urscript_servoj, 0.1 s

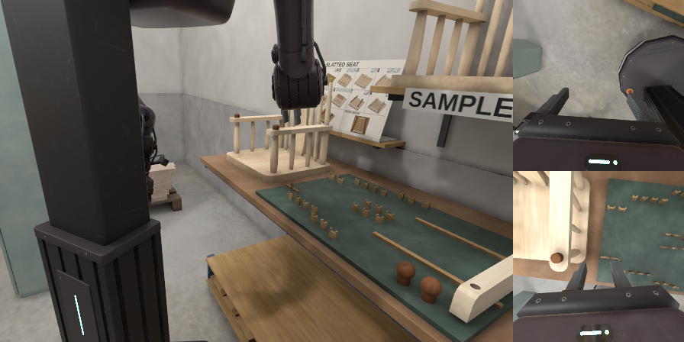R joints 18 2 -21 90 -18 -96 61, 547 -98 1018, 23 -9 -97, -40 -92 -1, 44. L joints 44 43 -124 93 -34 -44 119, 187 270 758, -1 23 -97, -29 -93 -21, 110. Torso joints 925. Base. Camera -380 -408 1162, 86 40 -32, 43 -90 3
servoj([0.3067, 0.0343, -0.3673, 1.5773, -0.3055, -1.6679, 1.0722]) # right
rq_move(154) # right
servoj([0.7679, 0.7455, -2.1601, 1.6237, -0.5853, -0.7745, 2.0745]) # left
rq_move(0) # left
set_torso([0.925])
set_base([0.000, 0.000, 0.0000])

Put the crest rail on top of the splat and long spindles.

servoj([0.1807, 0.1156, -0.3143, 1.7079, -0.3134, -1.6364, 1.0522]) # right
servoj([0.7683, 0.7458, -2.1605, 1.6224, -0.5844, -0.7731, 2.0734]) # left
set_base([0.000, 0.000, 0.0001])
